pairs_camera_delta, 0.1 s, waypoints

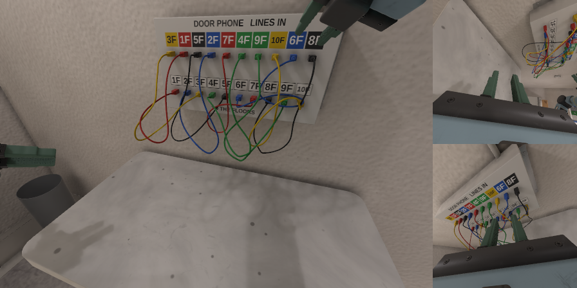R 152 -177 280, 4 -5 100, 90 43 -1, 28. L -379 31 408, 76 8 65, 58 -54 -61, 28. Base. Head 2 31. Camera 1208, 0 -86 -51

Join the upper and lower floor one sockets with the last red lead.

R: position x=+55 y=+55 z=-10 rotation rx=-0.7 ry=-2.8 rz=-1.0 | L: position x=+0 y=+0 z=+0 rotation rx=+0.0 ry=+0.0 rz=+0.0 | base forward=+0 left=+0 turn_left=+0.0 | head pan=+0.2 tilt=+0.1
